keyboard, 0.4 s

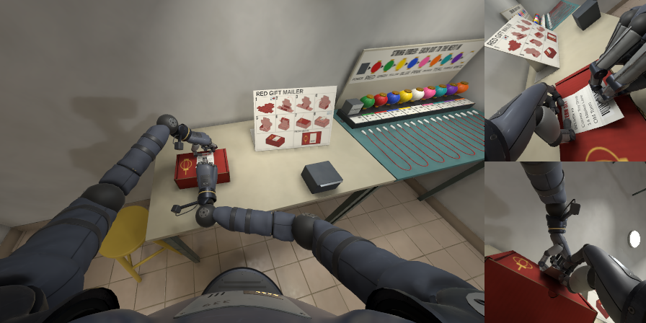R -157 530 420, -12 53 84, -4 -85 53, 0, tips 15 41 124, 23 51 125, 6 52 124, -10 43 56, -22 42 50. L -170 562 511, 0 100 1, -93 1 -37, 17, tips 17 -24 106, 17 -69 107, 6 -43 74, -10 -40 66, -21 -39 60. Base. Head 0 50. Camera 1417, 0 77 64, 100 0 0

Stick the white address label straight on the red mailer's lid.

R> r4 w3 thumb -1 -10 4 index 2 6 3 middle 1 5 2 L> f5 index 1 -1 1
